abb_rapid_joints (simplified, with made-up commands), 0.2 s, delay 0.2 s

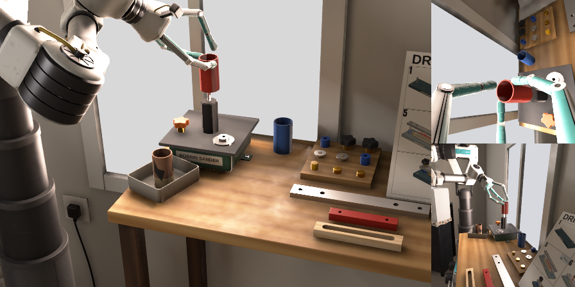R joints 63 11 -109 132 6 -74 -105, 344 269 240, 43 64 -63, -36 -52 -77, 36, tips 0 -20 197, 25 9 199, -25 9 199. Torso joints 481. Camera 969 -990 777, -39 79 -47, 91 42 -3
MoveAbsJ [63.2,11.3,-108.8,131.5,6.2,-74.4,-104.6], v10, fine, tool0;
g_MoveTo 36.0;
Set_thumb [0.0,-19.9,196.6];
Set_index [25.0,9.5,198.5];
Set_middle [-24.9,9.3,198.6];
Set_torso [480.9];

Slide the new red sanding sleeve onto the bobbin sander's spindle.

MoveAbsJ [62.0,12.0,-110.1,130.6,4.0,-73.0,-104.4], v60, fine, tool0;
g_MoveTo 21.6;
Set_thumb [0.0,-19.9,196.3];
Set_index [12.2,7.4,195.6];
Set_middle [-12.2,6.5,195.7];
